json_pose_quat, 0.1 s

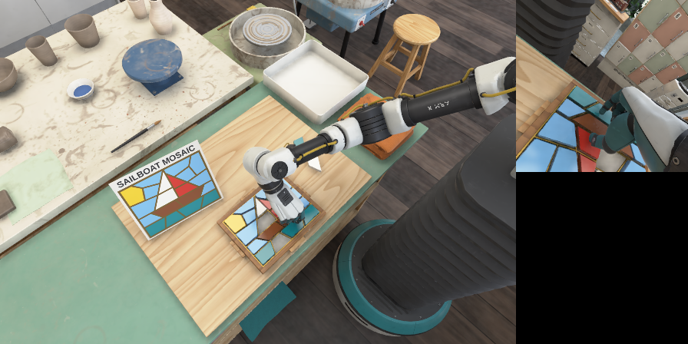R 410 -406 54, 0 3 -100, -3 100 3, 26, tips 16 17 124, 16 72 126, 7 45 64, -10 42 57, -22 41 51. Base. Camera 701 -212 924, -32 -37 -87, -74 68 -1
{"arm": {"position": [0.410, -0.406, 0.054], "rotation": [0.001, 0.014, -1.000, -0.016], "gripper": 0.026, "thumb": [0.016, 0.017, 0.124], "index": [0.016, 0.072, 0.126], "middle": [0.007, 0.045, 0.064], "ring": [-0.010, 0.042, 0.057], "little": [-0.022, 0.041, 0.051]}, "base": [0.000, 0.000, 0.000]}

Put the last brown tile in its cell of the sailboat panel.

{"arm": {"position": [0.408, -0.407, 0.063], "rotation": [0.001, 0.019, -1.000, -0.016], "gripper": 0.040, "thumb": [0.015, 0.010, 0.124], "index": [0.015, 0.082, 0.126], "middle": [0.006, 0.045, 0.070], "ring": [-0.010, 0.041, 0.062], "little": [-0.021, 0.040, 0.054]}}
